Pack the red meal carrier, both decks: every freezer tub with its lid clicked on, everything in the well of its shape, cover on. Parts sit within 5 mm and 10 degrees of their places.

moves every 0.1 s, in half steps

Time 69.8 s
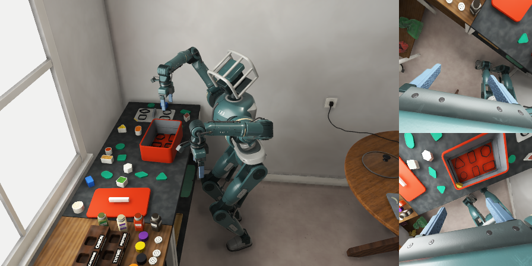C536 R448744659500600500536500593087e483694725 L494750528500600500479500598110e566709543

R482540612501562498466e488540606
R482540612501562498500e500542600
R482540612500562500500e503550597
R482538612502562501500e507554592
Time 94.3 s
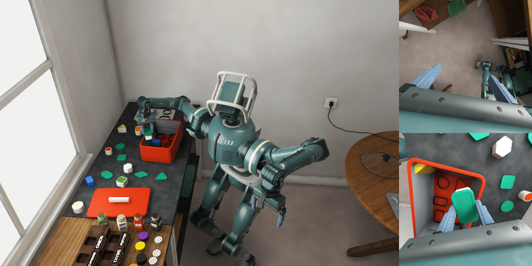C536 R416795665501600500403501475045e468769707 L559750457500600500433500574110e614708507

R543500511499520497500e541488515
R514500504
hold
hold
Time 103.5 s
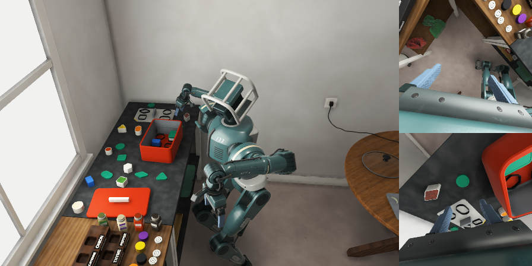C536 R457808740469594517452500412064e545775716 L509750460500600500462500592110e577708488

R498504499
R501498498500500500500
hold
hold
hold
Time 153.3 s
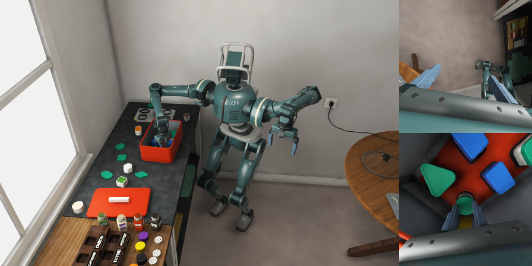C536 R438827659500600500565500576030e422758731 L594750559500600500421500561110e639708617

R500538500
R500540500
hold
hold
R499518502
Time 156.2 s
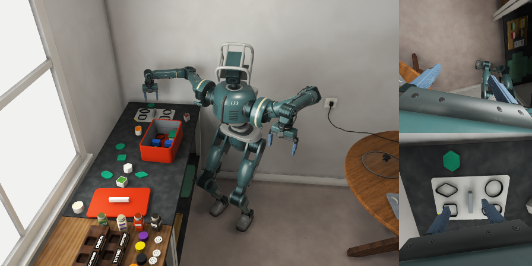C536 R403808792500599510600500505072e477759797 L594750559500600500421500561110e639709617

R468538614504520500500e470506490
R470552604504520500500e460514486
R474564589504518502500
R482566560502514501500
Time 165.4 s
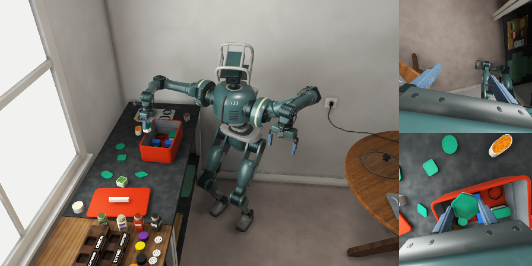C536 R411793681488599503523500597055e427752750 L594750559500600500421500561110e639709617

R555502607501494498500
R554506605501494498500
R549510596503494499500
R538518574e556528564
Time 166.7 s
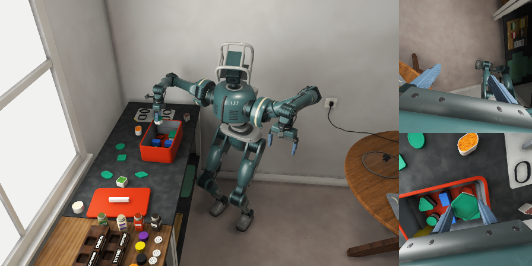C536 R425798708489599503518499598055e445761778 L594750559500600500421500561110e639708617

R502578501
R502592501
R499590502
R500574500
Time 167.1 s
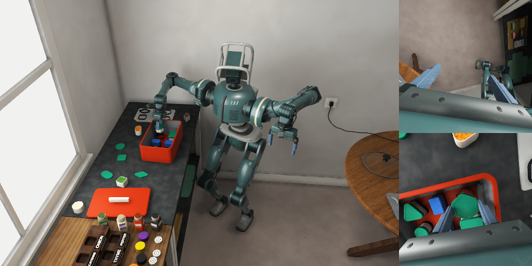C536 R425817708489599504518499598055e446760779 L594750559500600500421500561110e639708617

R502556501
R502538501
R500528500e498508495
R498522499e496506494
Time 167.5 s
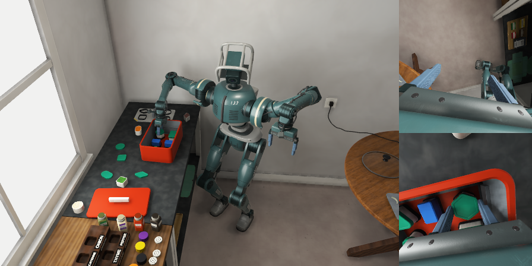C536 R425827708489599503518499598055e446760779 L594750559500600500421500561110e639708617

R500518500
hold
hold
hold
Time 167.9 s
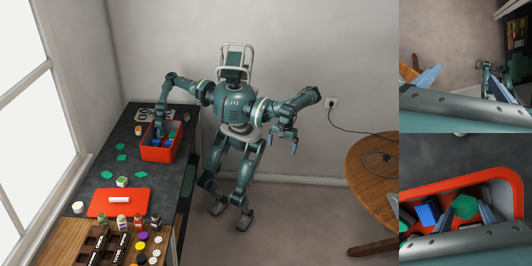C536 R425829708488599503518499598055e446760779 L594750559500600500421500561110e639708617

R500504500503500499510
R500502500500500500507
R500500500500500500500
hold
hold
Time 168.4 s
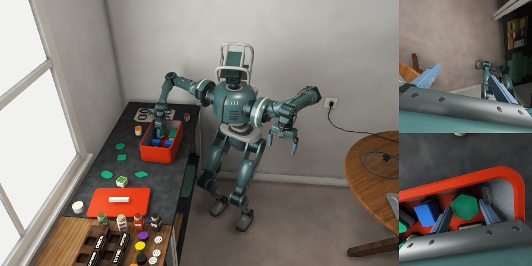C536 R425829708489599504518499598062e445760778 L594750559500600500421500561110e639708617

hold
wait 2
R500468500
R500436500
R500408500
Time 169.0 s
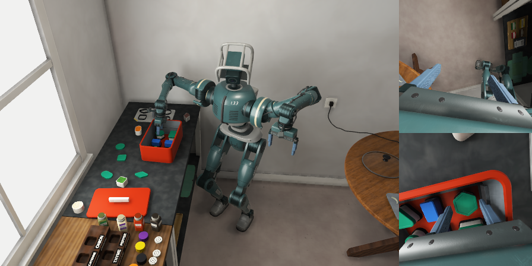C536 R425822708489599503518499598062e446760779 L594750559500600500421500561110e639708617

R498398504500502500470
R495418522501514498500e510512508
R490450544501528498500
R483478573499542497500
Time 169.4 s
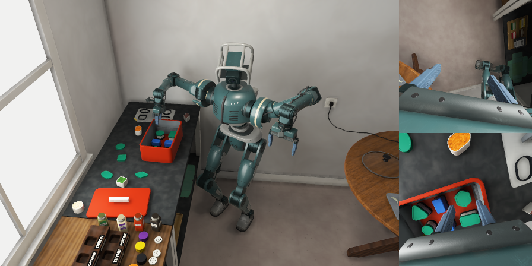C536 R424805713489599505529499596045e449762782 L594750559500600500421500561110e639709617

R477496597498550495500
R475502607498554495500e573492548
R474502610497556497500e575474544
R474500610497558497500e568468535
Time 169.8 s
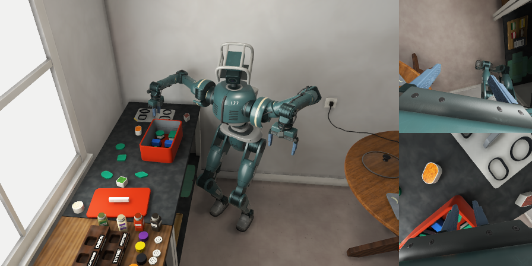C536 R419804735495600506564499577032e465761792 L594750559500600500421500561110e639709617

R474500610499558497500e558480526
R472502610498556499500e552492522
R472508608496556498500e541502515 Le498508499
R473516606496556498500e531504509
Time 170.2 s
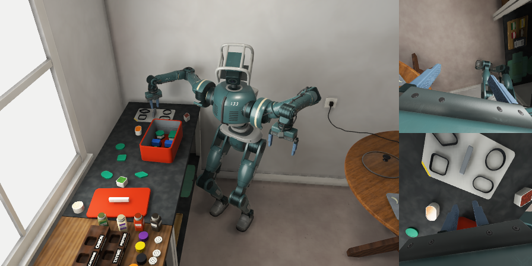C536 R413805759499600504590499543032e476759797 L594750559500600500421500561110e639709617

R475528602496556498500e521502507
R478546590497554501500e516510504 Le499498502
R480560574497552501500e508520501
R485562546497542501500e504518500
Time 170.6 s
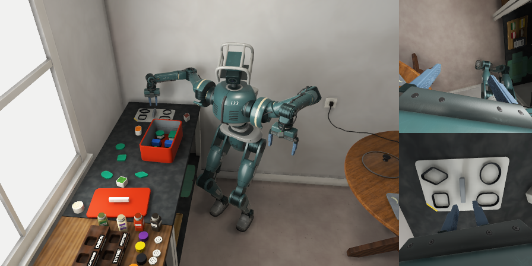C536 R408814779501600501600499502032e479761798 L594750559500600500421500561110e639708617

R493556521497530501500
R498532506500516500500
hold
hold
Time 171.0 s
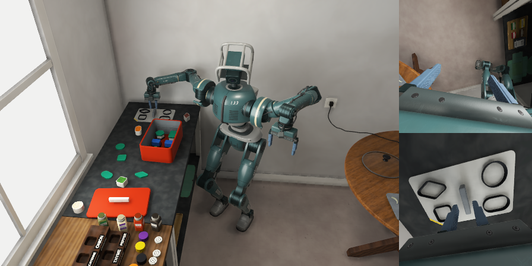C536 R407822782501600501599499488032e479763797 L594750559500600500421500561110e639708617

hold
R501528498499500502500
R501554498
R500552500
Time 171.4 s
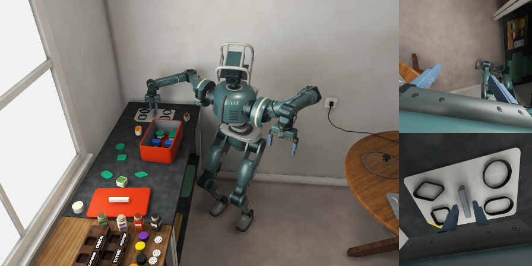C536 R407827782500600500599500488032e479764797 L594750559500600500421500561110e639708617

R500536500500500500467e494512498
R500520500e496510498
R498508499e498504499
Re498502499
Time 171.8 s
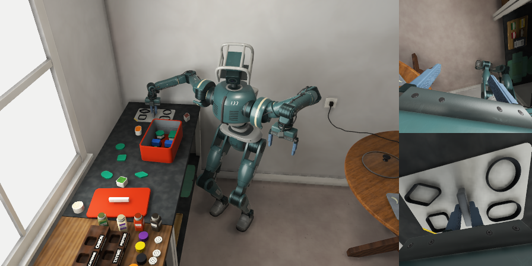C536 R407833782500600500599500488016e479766797 L594750559500600500421500561110e639709617

hold
hold
hold
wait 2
R501464498500488500500
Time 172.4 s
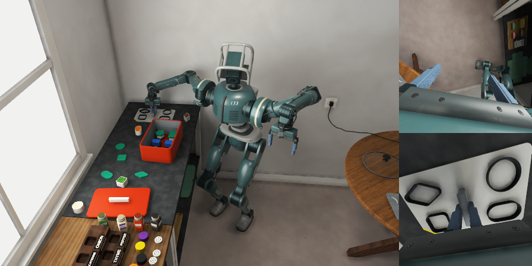C536 R407833782500600500599500488015e479766797 L594750559500600500421500561110e639708617

R502426494500474500500
R504394484500464500500e503474503
R507382473500460500500e499476502
R514390450500458500500e494478500
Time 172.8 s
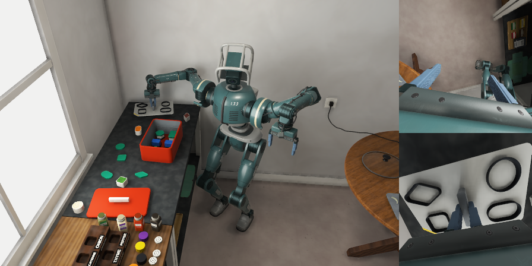C536 R408812778500600500599500512015e480761798 L594750559500600500421500561110e639709617

R519406428500458500500e490468498 Le501498498
R525436404500456500500e484466496
R528466386500456500500
R530488380500458500500
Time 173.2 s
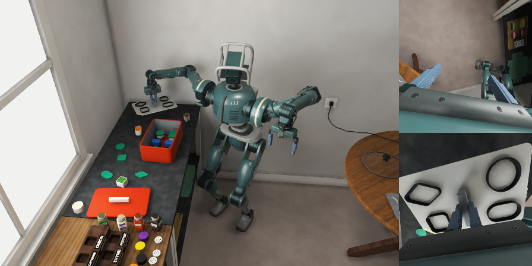C536 R413798759500600501590500544015e476755797 L594750559500600500421500561110e639708617

R531498379500458500500
R532500377498458499500e439502475
R532498377498458499500e428506466
R529498378500456500500e420504458
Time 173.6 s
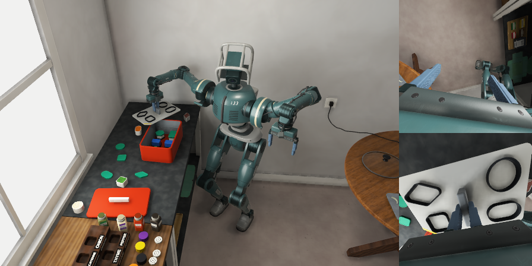C536 R420798732500600501571499570015e463755791 L594750559500600500421500561110e639709617

R529498378500456500500e412506446
R532500377498458499500
R531498379498458499500
R530498382500458500500
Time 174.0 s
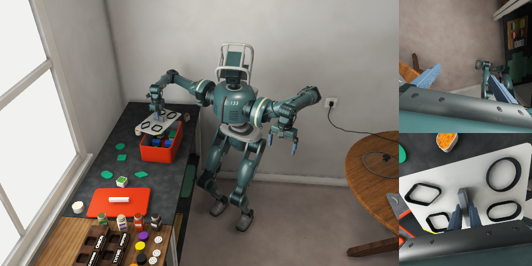C536 R427798705500600501544499590015e444755777 L594750559500600500421500561110e639709617

R527498388500460500500
R525500404498466499500
R519498428498474499500
R510498461
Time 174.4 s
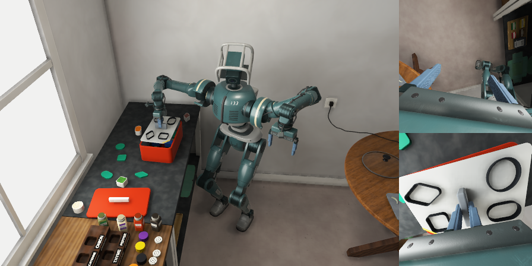C536 R432798685500600501519499598015e430757758 L594750559500600500421500561110e639709617

R503498488500496500500
hold
hold
R497514501500502500500
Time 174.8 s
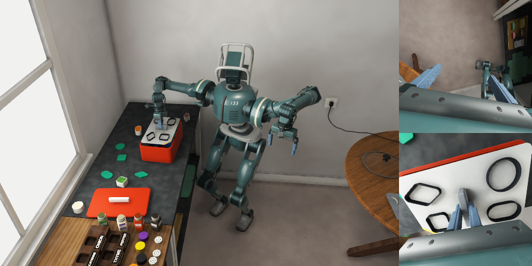C536 R432798683500600501518499598015e429757756 L594750559500600500421500561110e639709617

R496528500
R497532501
R500524500
R500512500
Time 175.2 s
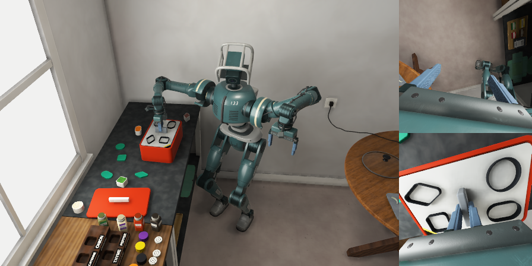C536 R432805683500600501518499598015e430758757 L594750559500600500421500561110e639709617

hold
hold
hold
R501522498
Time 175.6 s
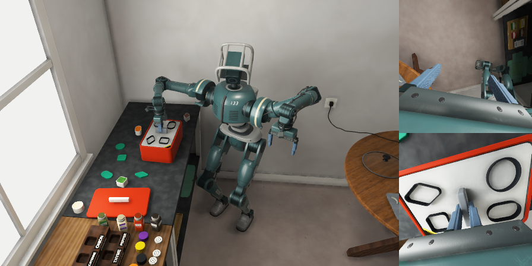C536 R432806683500600501518499598015e430758757 L594750559500600500421500561110e639709617

R500544500
R499548502
R500540500
R500528500
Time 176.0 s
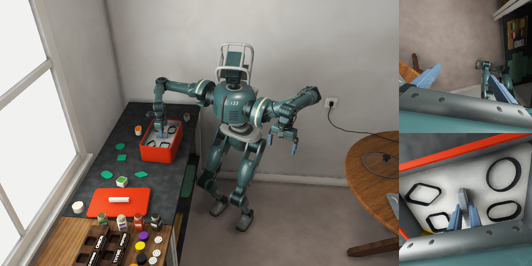C536 R432816683500600501518499598015e430759758 L594750559500600500421500561110e639709617

R500518500
R500512500
R500510500
R500506500
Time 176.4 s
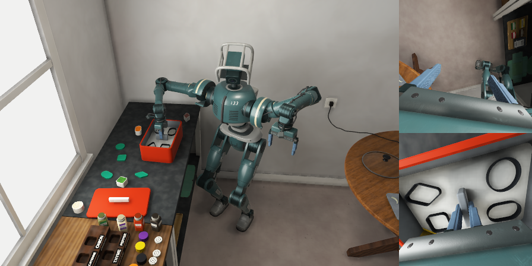C536 R432819683500600501518499598015e430760758 L594750559500600500421500561110e639709617

hold
hold
R500502500500500500513
R500500500
hold
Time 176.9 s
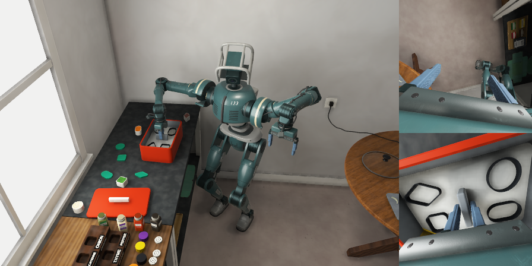C536 R432819683500600501518499598028e430760758 L594750559500600500421500561110e639709617

hold
hold
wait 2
R500466500500502504500
R493432501501502507500
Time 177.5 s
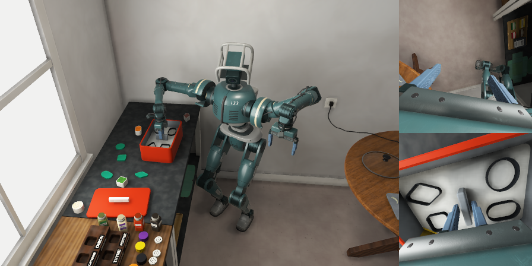C536 R432816683499600501519499598028e430759758 L594750559500600500421500561110e639709617

R467418501502502510500
R436426502504502512540
R404456501503502514540e494488489 Le500500500
R380486502503500514540
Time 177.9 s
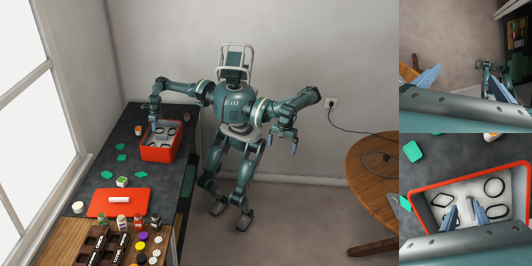C536 R419801683490600503520499598041e429757756 L594750559500600500421500561110e639709617

R368498504503502514538
R368504506503502514500
R368508504503502514500
R368516504503502514500
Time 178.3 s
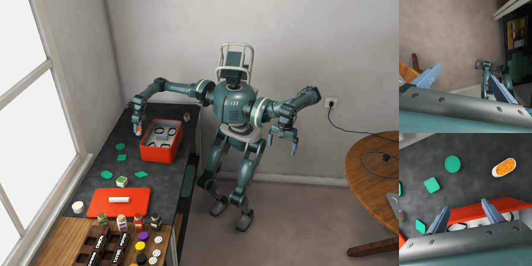C536 R390802684481598505522499598077e427757751 L594750559500600500421500561110e639709617

R373534503505502515500
R382552503504500517500
R403574503502500516500
R428590502503502514500
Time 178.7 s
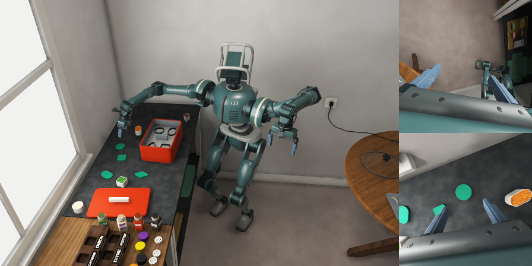C536 R365812685472596507523499597079e424760742 L594750559500600500421500561110e639709617

R456588501504502512500
R478572500502500510500e497514486
R494542500
hold
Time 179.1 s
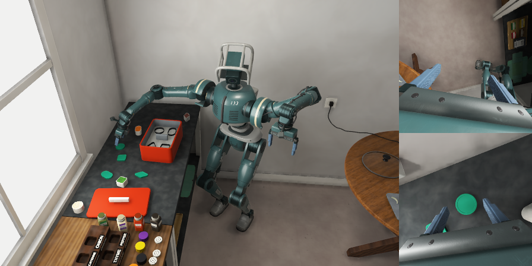C536 R359827685466593510524499597079e424764738 L594750559500600500421500561110e639709617

hold
hold
R500530500499500502500
R498558499
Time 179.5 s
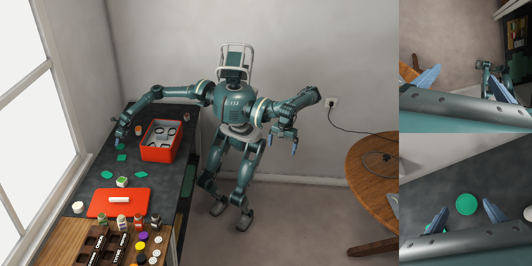C536 R359829685465593509524499597079e424764738 L594750559500600500421500561110e639709617

R498556499
R500536500500500500460
R500518500500500500460
R500508500500500500460
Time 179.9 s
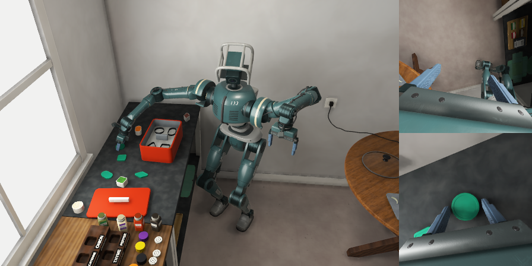C536 R359838685465593509523499597068e424767736 L594750559500600500421500561110e639709617

R500502500500500500460
R500500500500500500460
R500500500500500500490
R500500500500500500490
R500500500500500500490
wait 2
R498474499500498500500
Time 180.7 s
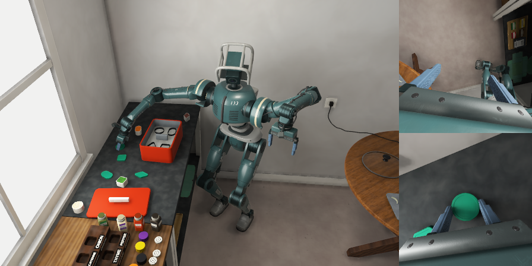C536 R359838685465593509523499597060e424767736 L594750559500600500421500561110e639709617

R495444502
R485420505500496500500
R473412508500494500500
R454416518500494500500
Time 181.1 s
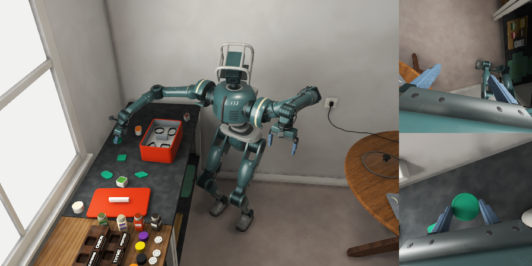C536 R356823686465593508520499598060e423763738 L594750559500600500421500561110e639709617

R437428521500494500500
R427448524500494500500
R423468524
R432484522499496502500
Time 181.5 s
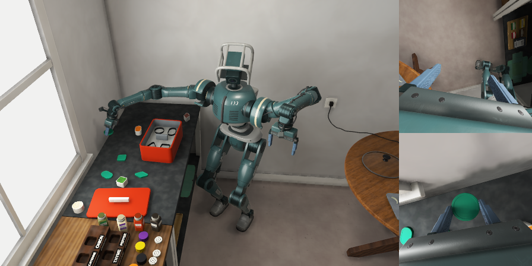C536 R340811691465594506517500599060e422760729 L594750559500600500421500561110e639709617

R449494518
R472498510
R490500502
hold
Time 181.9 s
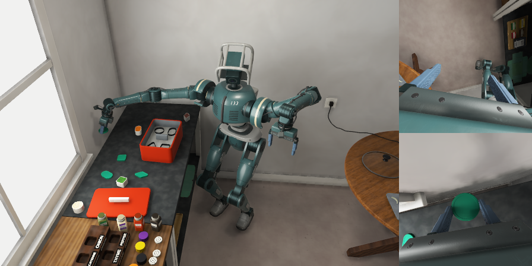C536 R334810693464593505515500599060e422759721 L594750559500600500421500561110e639709617

hold
B501501500
B507504502
B518509505
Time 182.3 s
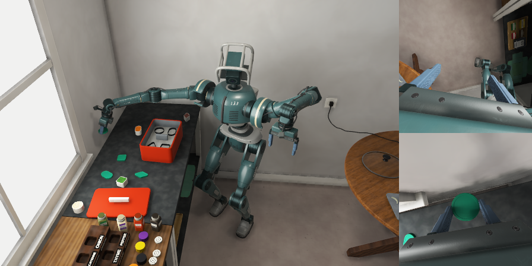C536 R333810691464593505515500599060e422759719 L594750557500600500420500560110e639709616

B530516508
B540522511
B547527513
B552529515
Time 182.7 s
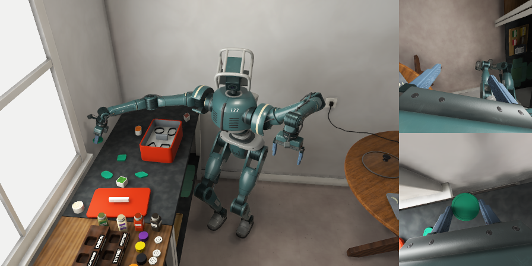C536 R331810662464593504511500599060e418759697 L596750538500600500418500558110e639709601

B553529515
B550528514
B545525512
B536520510
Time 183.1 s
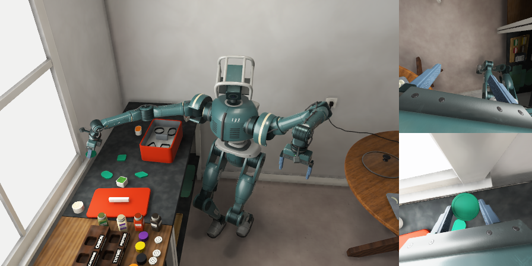C536 R329810628464593503507500600060e415759666 L600751515500600501416500554110e640709579

B526514507
B513507504
B506503502
B511505503
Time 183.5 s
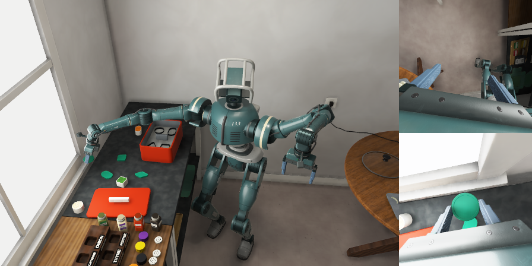C536 R329810620464593502506500600060e415759655 L601750510500600500415500553110e641709572

B524510506
B537516509
B547520512
B553523513
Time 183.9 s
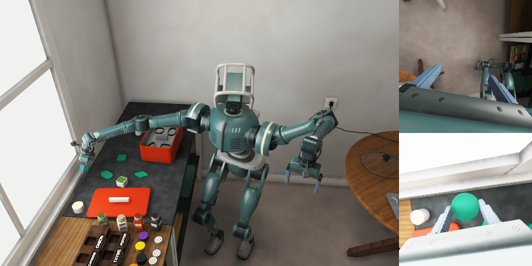C536 R327810595464593501503500600060e412759636 L602750493500600500414500551110e640709559

B556524514
B555524514
B552522513
B545519511
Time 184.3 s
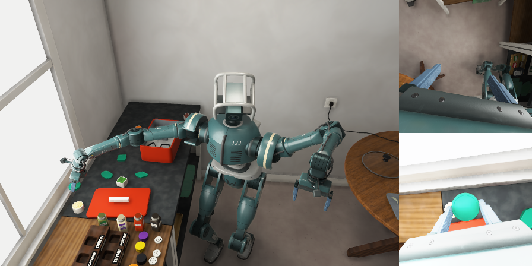C536 R326810560464593500499500600060e409759605 L605750469500600501412500547110e640709537

B535515509
B523510506
B510505503
hold
